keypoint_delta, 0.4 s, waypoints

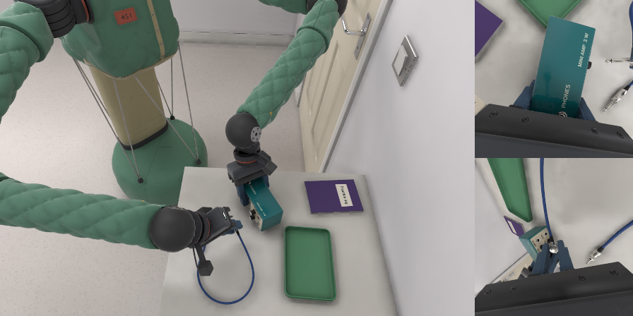R 0 739 353, 57 74 37, -73 66 -20, 16. L 58 781 468, 17 93 -33, -89 0 -45, 60. Camera 808, 1 79 61, 100 -1 0

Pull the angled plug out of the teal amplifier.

R506524504475526490498502494 L499503500480499489520499509
